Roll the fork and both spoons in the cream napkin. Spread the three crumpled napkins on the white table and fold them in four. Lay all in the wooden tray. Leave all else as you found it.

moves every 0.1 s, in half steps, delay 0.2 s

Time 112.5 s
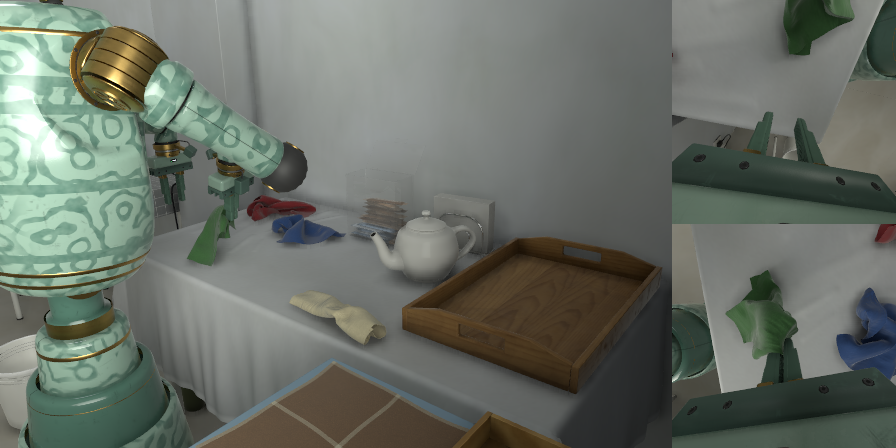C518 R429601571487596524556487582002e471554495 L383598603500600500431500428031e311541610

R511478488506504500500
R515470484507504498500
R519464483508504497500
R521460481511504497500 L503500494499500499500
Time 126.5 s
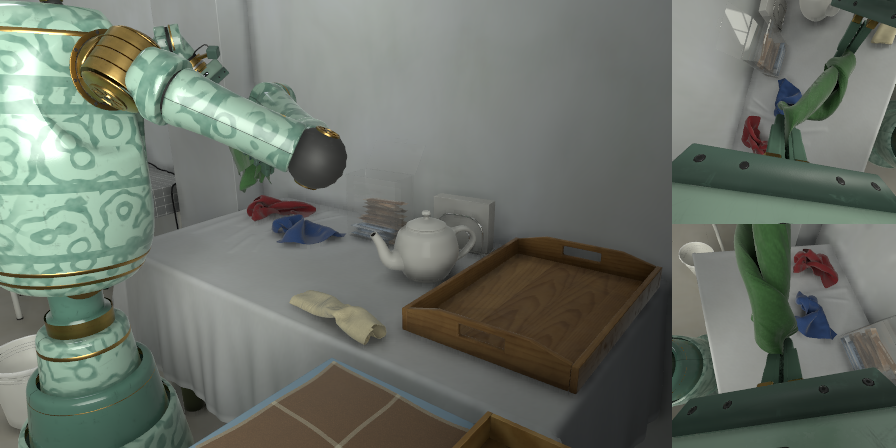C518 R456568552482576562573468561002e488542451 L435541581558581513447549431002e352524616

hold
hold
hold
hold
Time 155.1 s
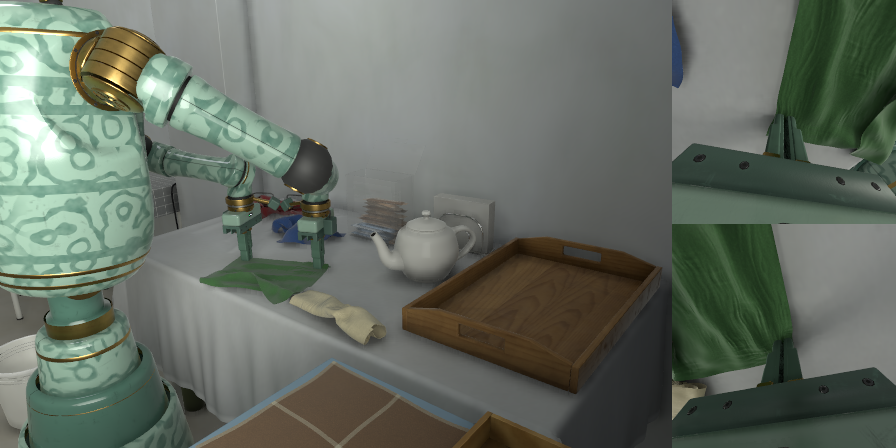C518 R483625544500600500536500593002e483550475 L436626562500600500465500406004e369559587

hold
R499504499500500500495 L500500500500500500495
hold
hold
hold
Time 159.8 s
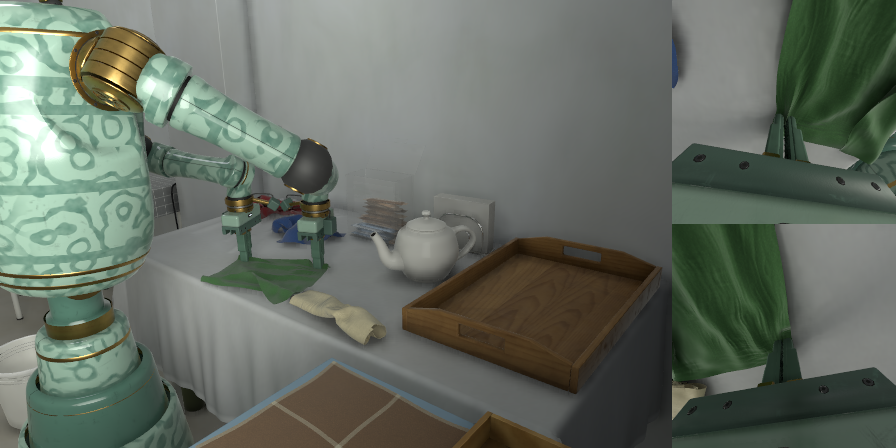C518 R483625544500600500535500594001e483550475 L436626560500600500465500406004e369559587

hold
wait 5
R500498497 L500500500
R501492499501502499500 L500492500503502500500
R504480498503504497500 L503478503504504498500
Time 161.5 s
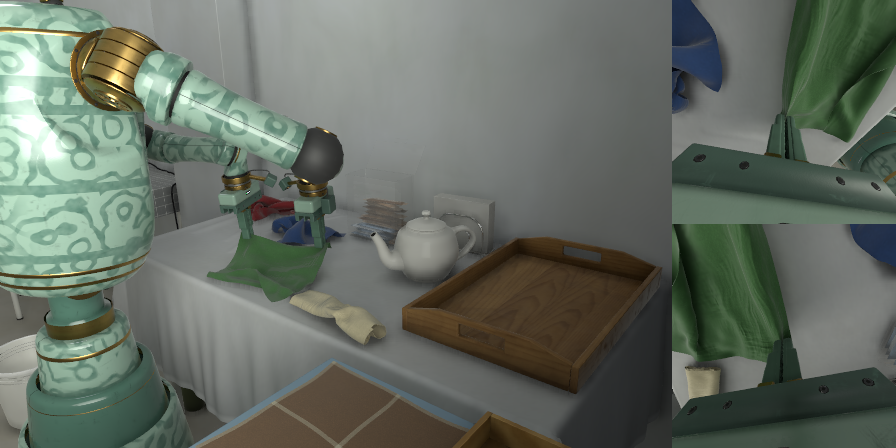C518 R485610543507599508543490590001e487544469 L438610562508599508458511410002e370554592

R508452497507508496500 L516450510508508494500
R510450498508510494500 L519448509508510494500
R514444500510510493500 L523444511510510493500e514476505
R516442498510510493500 L526442514511510491500e516474504
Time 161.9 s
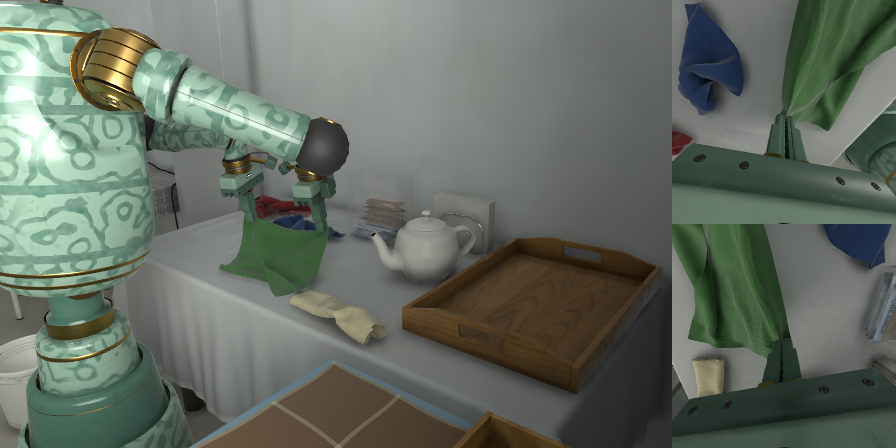C518 R486600542512598513547483587001e490540465 L442600564512598513453517413002e373549594

R517440500511510494500 L527442518513510493500e517470505
R518440501513512493500 L529438519513512493500
R520438500513512493500 L532438519513512493500
R520438500511510494500 L532440519514510494500
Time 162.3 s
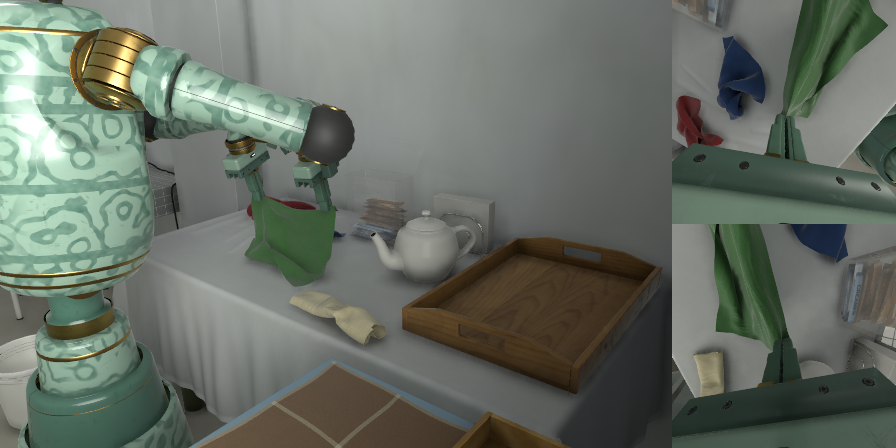C518 R490587542519596520552473581001e492535461 L448587567519596520448527419002e376542595

R518440501511510494500 L532440519514510494500
R518444501511510494500 L530442518513510493500
R518446501511510494500 L529446516511510494500
R518450501511510494500 L526450516511510494500
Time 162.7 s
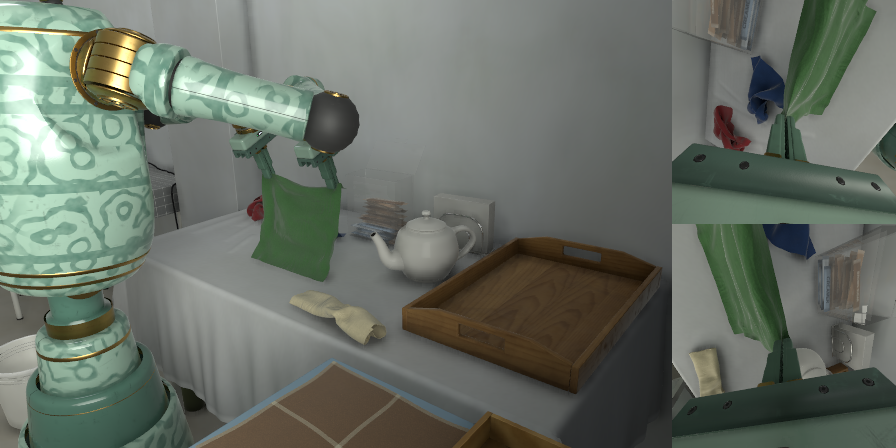C518 R494575542525593526557464574001e494529458 L455575572525593527443537426002e380535596

R516454501510508496500 L524456515510508496500
R513462501508506497500 L521464512508506497500
R510470501506506497500 L516470510507506496500
R507478501506504497500 L511478505506504497500
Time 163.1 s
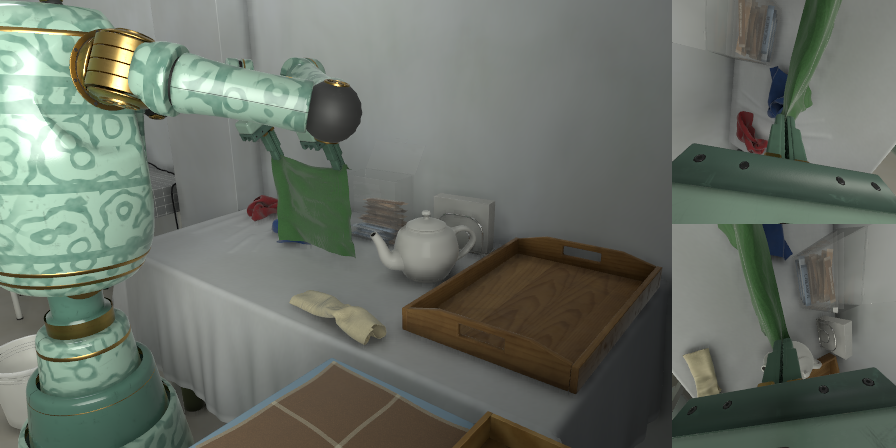C518 R498564543530590532560456567001e495525456 L460565575530590532440544433002e383529596

R503486500504502498500 L507486504504502498500
L503492503
hold
hold
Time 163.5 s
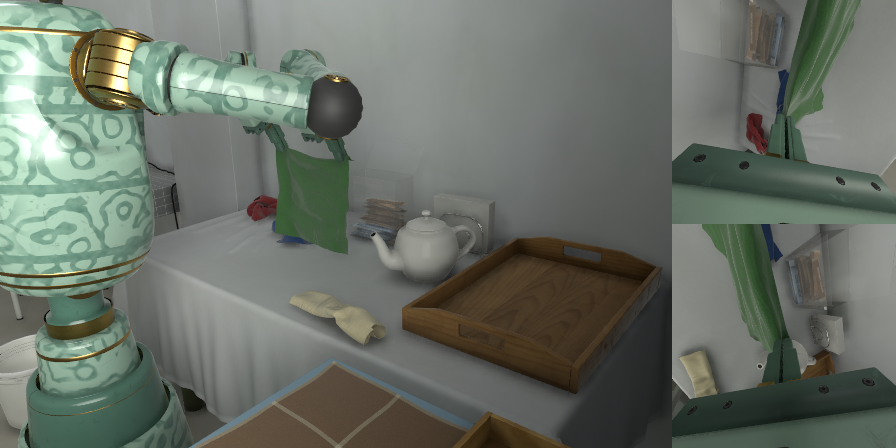C518 R499560543532588534561453564001e495523455 L463561576532588534439547436002e385526596

R500498500
hold
hold
hold
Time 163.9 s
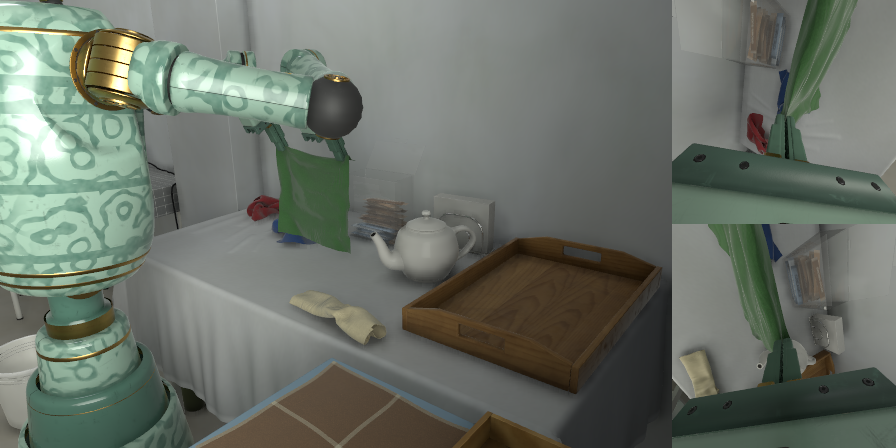C518 R499560543532588534561453564001e495523454 L463560577533588534439547436002e385526596

hold
hold
hold
hold
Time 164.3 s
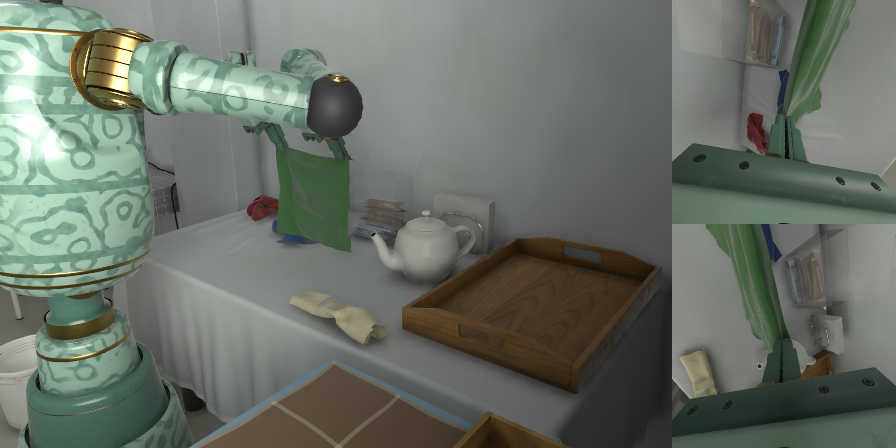C518 R499560543532588534561453564001e495523454 L463561577532588534439547436002e385526596

hold
hold
hold
hold
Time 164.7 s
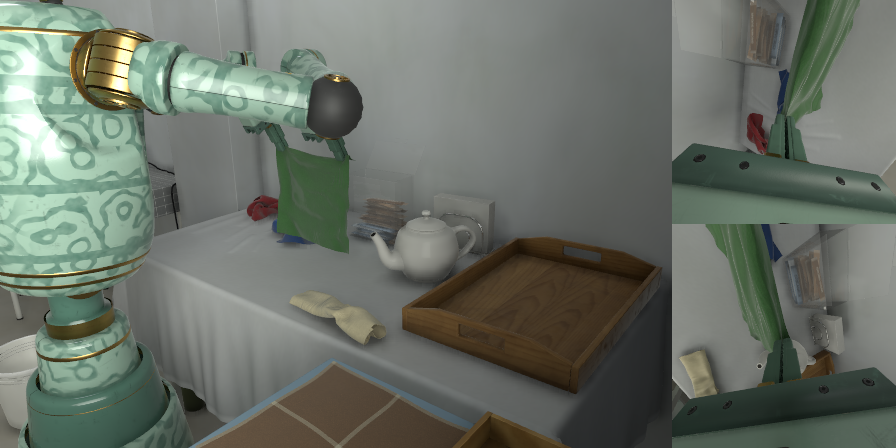C518 R499560543532588534561453564001e495523455 L463561577532588534439547436002e385526596

hold
R500504503 L501504501
R503510506501500499500 L504508504501500499500
R506516508503500497500 L507514507503500497500
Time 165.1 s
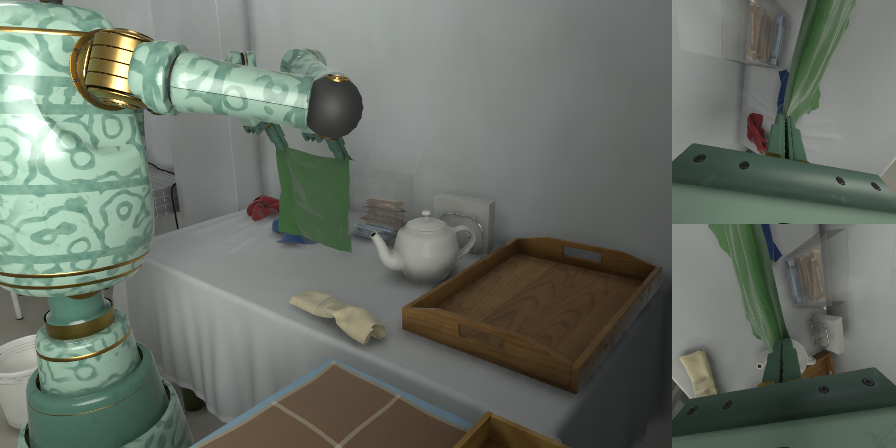C518 R499560543532588534561453564001e495523455 L463561577532588534439547436002e385526596

R506520508504500496500 L509520508504500496500
R507522507 L507522507
R504522504 L504522504e497522494
R500520500501500499500 L500520500501500499500
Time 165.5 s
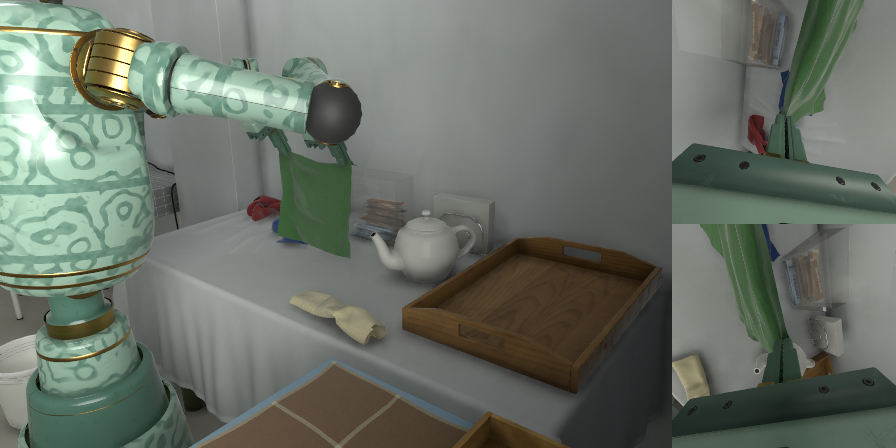C518 R501564545534587536560451563001e495525455 L464564578534587536440549437002e385528595

R494520494 L494520494
R487518488 L488518489
R483518483 L484520482
R478518479 L480520478
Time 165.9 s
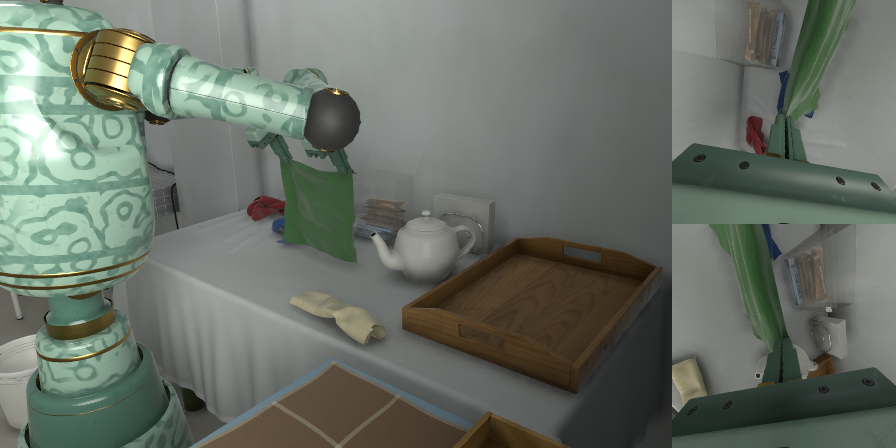C518 R500569544534587536560450563001e494528454 L464569578534587536440550437002e384532594

R478520476 L477520478
R477522475 L475522476
R477524475 L477524475
R477526475 L477528475
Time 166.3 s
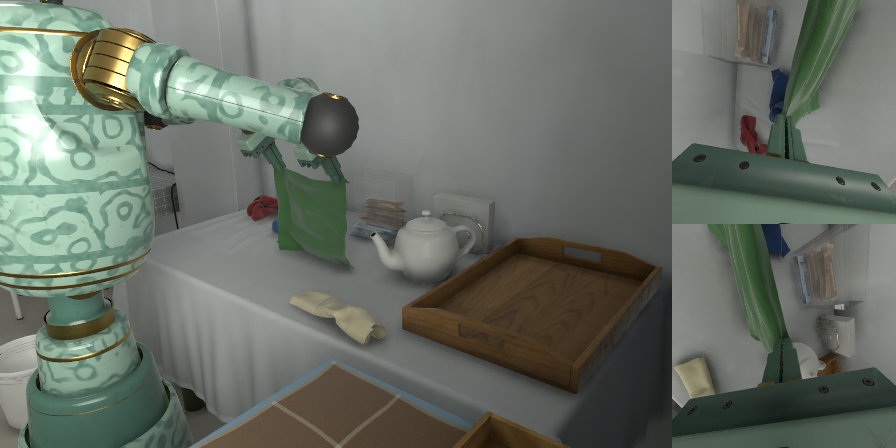C518 R496573540535587536560450563001e493529451 L460573573535586536441550437002e382535595

R475530474 L477530475
R473534474 L474534472499500501500
R471536472 L471538472497500503500
R471540470499502501500 L471540472
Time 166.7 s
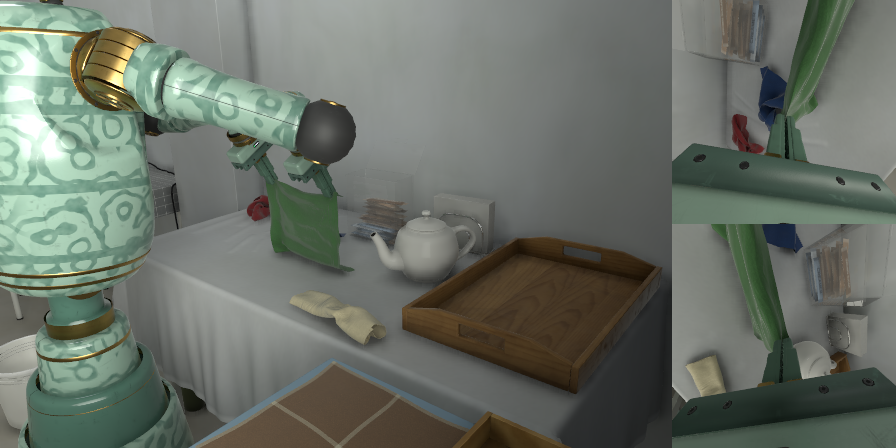C518 R491579535535587536560450563001e492531446 L455580568535587536440550437002e381539594

R471540470 L472540471497500503500
R471542470499500501500 L470542468
R470540468 L470540468497500503500
R471538470 L471540470
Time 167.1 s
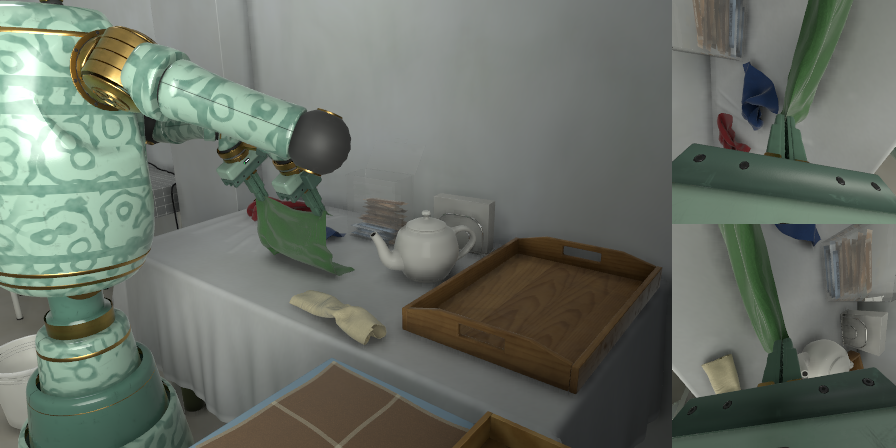C518 R485588528534587535560451563001e490534442 L449588562533588535439548436002e378544593

R471538470500500503500 L472538471497502503500
R472538471 L472538471497502503500
R472538471499500501500 L474538472496500504500
R472538471 L472538471496500504500
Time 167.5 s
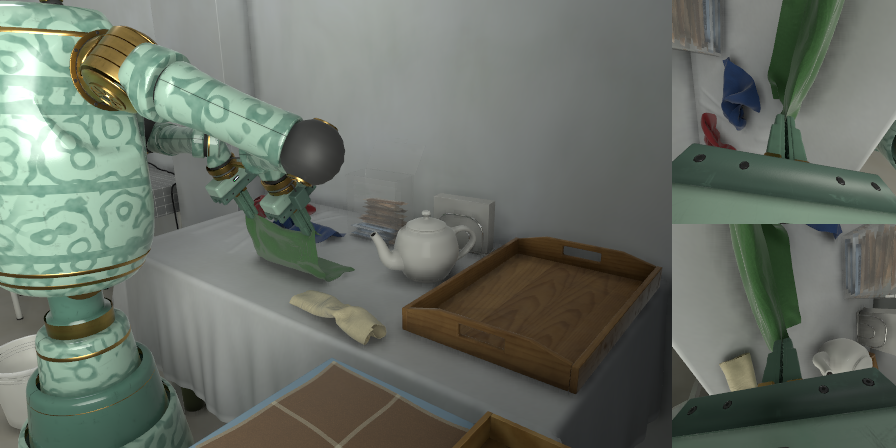C518 R479597522533588535561452563001e488537437 L443597555532589533438545436002e376549590

R471538472 L472540471496500504500
R471538472499500501500 L472538471496500504500
R472538471 L474538472496500504500
R475536474499500501500 L474534475496500504500
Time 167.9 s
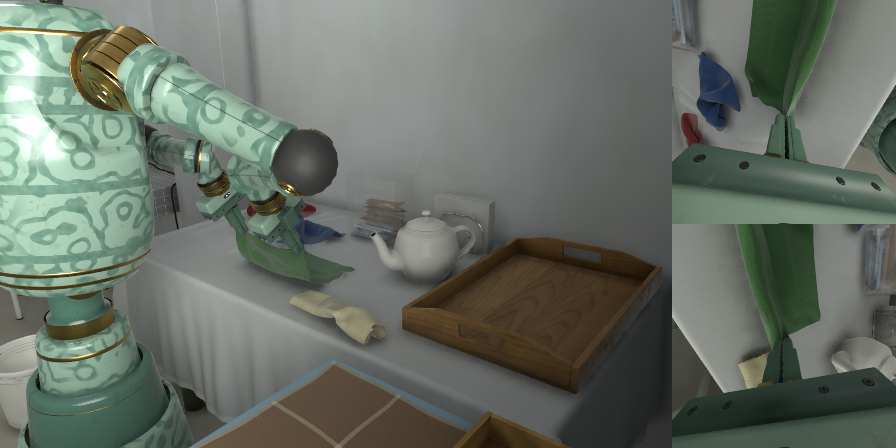C518 R473605516533588534561452564001e485540434 L437605549529591530437542434002e374554588

R477532475 L475532476494500503500
R478528479499500501500 L478530479494500503500
R480526481 L481526482496500504500
R483522483499500501500 L484524482496500504500
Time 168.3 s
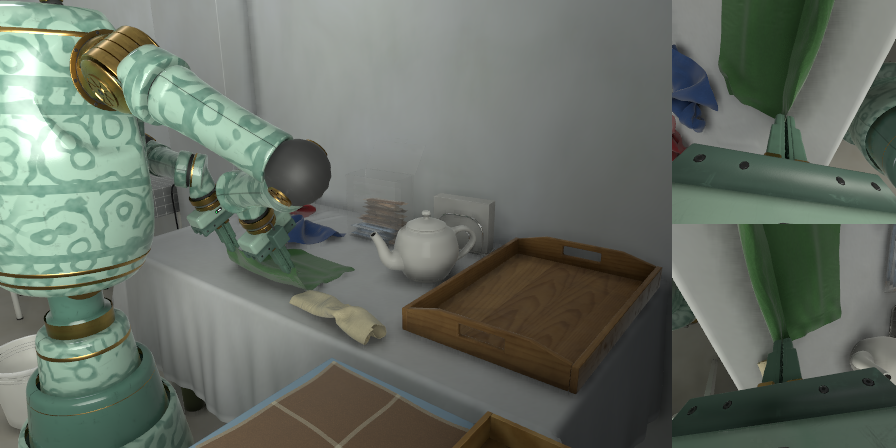C518 R468612510532589534561454564001e483542431 L432613544526593527436538433002e372558585

R485520483497500503500 L485522483
R487518485 L486520486497500503500
R487518485497500503500 L487518488497500503500
R487516488 L487516488497500503500
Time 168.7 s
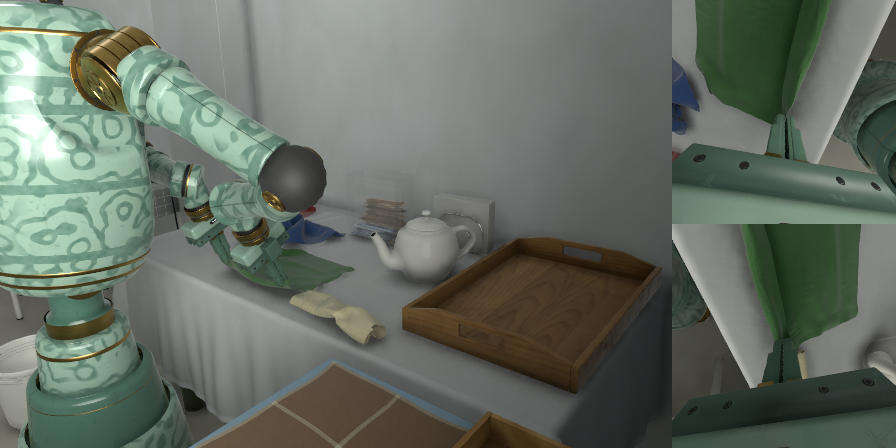C518 R465617507530590532562456565001e481544430 L428618540524594525435535432002e370561583

R490514490499500501500 L488514489497502503500
R491510492 L493510493
R494506494499502501500 L496506496499500501500
hold
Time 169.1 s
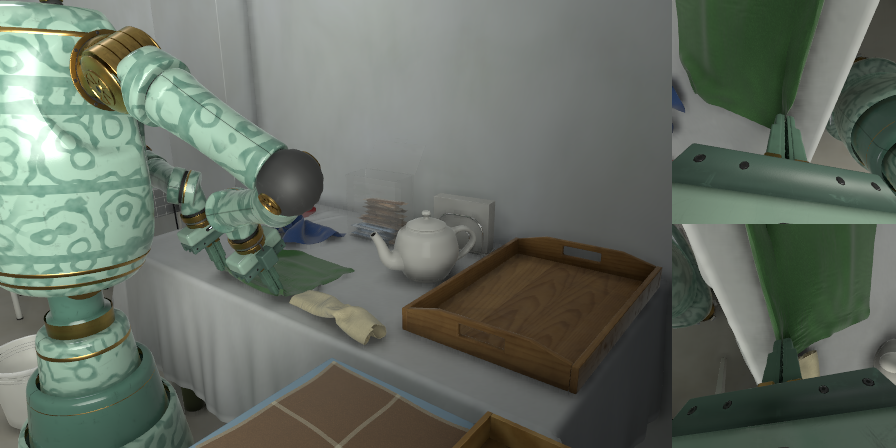C518 R462621505529590531562457566001e480545429 L426621538522595523434532432002e369563582

L499500499
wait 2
R500498500500500500510 L500500500500500500510
R500498500500500500508 L500498500500500500508
L499498499
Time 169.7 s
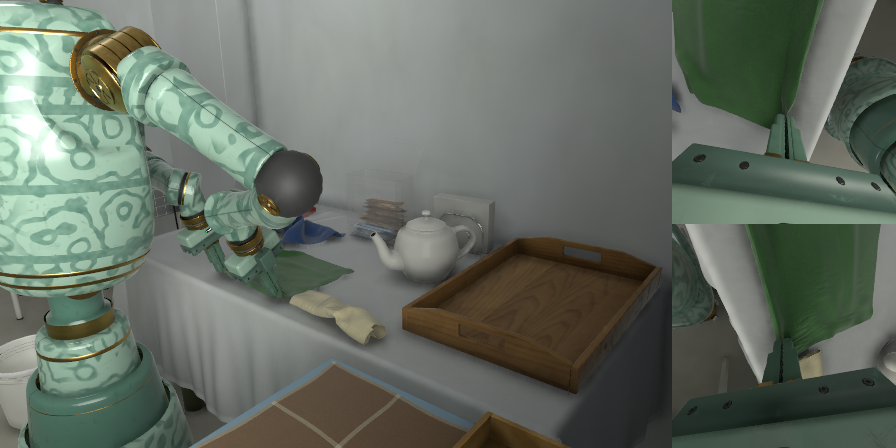C518 R462621504529591530563458565001e479546429 L426622537522595523434531431002e369563581

hold
R499498499500500500509 L499498499500500500508
R497496497
R497494497500500500516 L499496499500500500509
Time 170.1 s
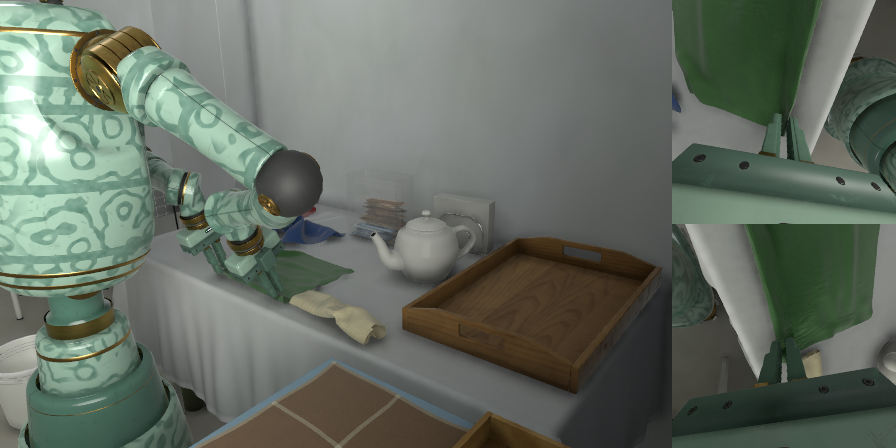C518 R462621504529591530563458565008e480546429 L426622537521595522434531431010e369563581

R497494497 L497496497
R497492497 L497492497
R496486496499500501500 L496486496499500501500
R494480494494500503500 L494480494497500503500
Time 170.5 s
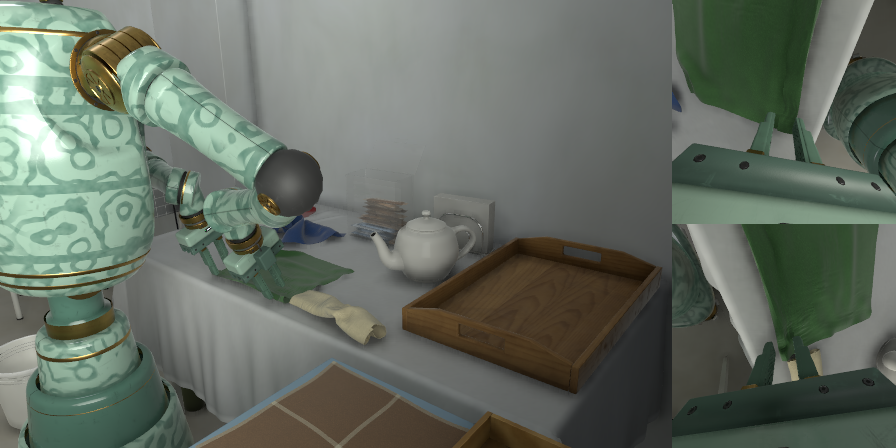C518 R461620504529591530563458565026e480545429 L425621537521595522434531431026e369563581

R493474493492498506500 L494474494496500504500
R493470493492498509500 L494472494494500506500
R493468493492500509500 L493470493494500506500
R496470493490502507500 L494470494494500506500
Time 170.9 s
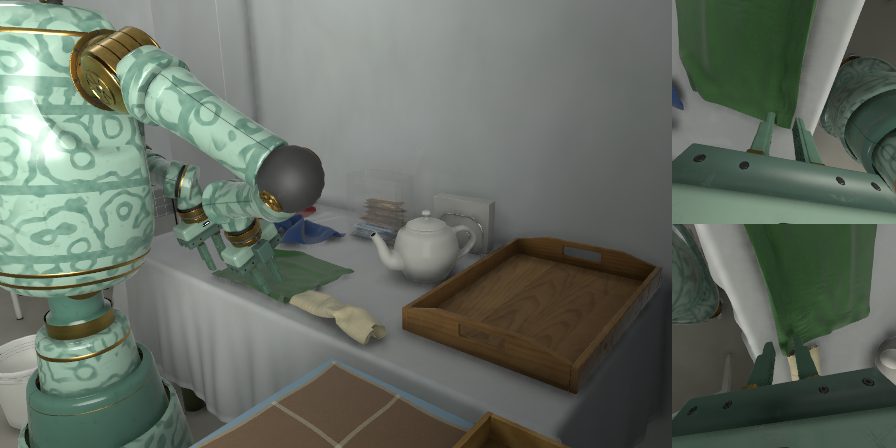C518 R460616503527592528564462567026e480544428 L424617536520596521434528431026e369562582

R494476494490500510500 L496474496493500507500
R499482501492500509500 L499480499493500507500
R504486507492500506500 L506484503494500506500
R512490514493500507500e513492521 L513488512496500504500
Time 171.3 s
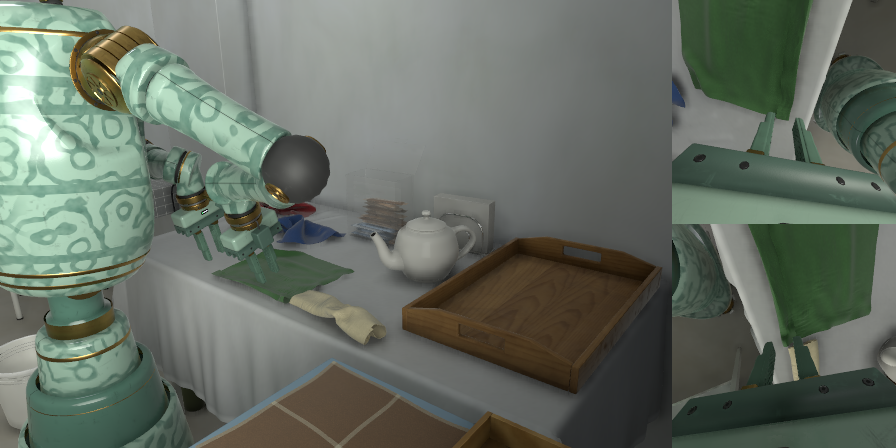C518 R459610501520596521566470569026e482540429 L423611535515597516432522430026e371560584

R517490522492500509500 L520490519493500504500
R523492531492500509500 L526490528493500504500
R529492536492500506500 L533490535494500506500
R533492540493500507500 L539490537494500506500
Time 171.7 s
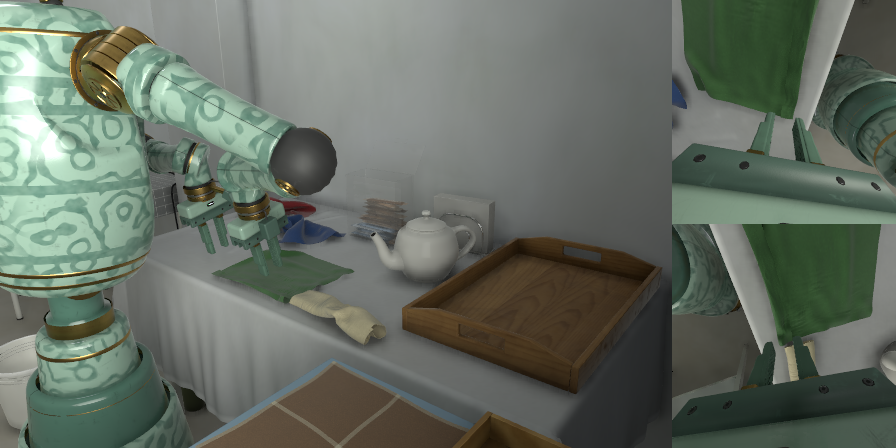C518 R461608504515598516568478570026e485539433 L426609537511599512432517429026e372558585

R538492547492500509500 L543490541494500506500
R539492551493500507500 L546490544494500506500
R541492553493500507500 L548492546494500503500
R541494550492500506500 L548492546494500503500
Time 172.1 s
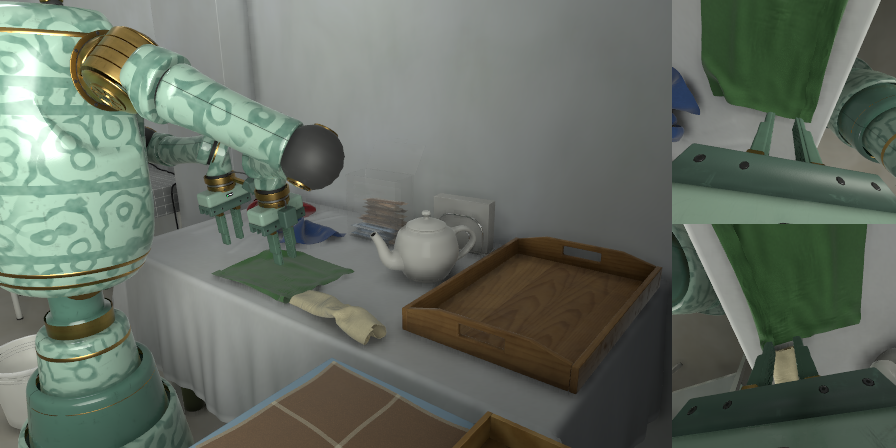C518 R468606513509599510569487572026e488539441 L434607545507599508431510428026e374555587

R541494550493500504500 L545492546496500504500
R538494547496500504500 L542492543496500504500
R535494545496500504500 L540494539496500502500
R532496539496500504500 L536496535496500502500
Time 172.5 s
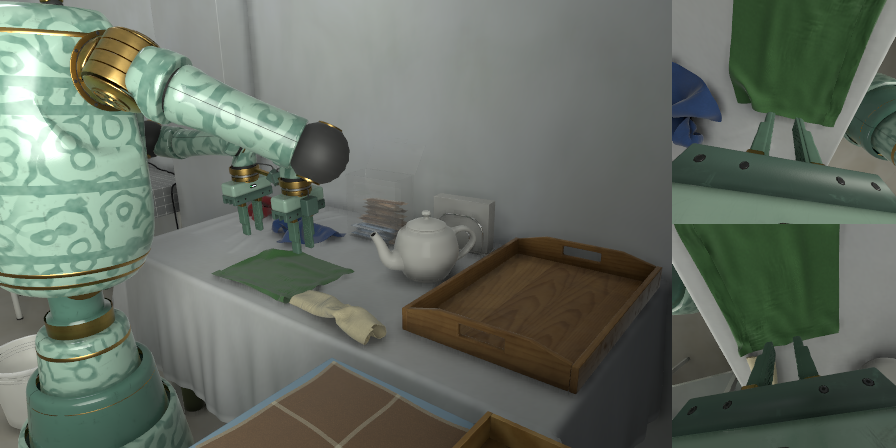C518 R477605524504600504569494572026e490540452 L444605555503600503431504428026e378551587

R526496533497500503500 L532496530
R520498525499500501500 L525496524499498501500
R513498518499500501500 L516496515
R507498510 L509496508
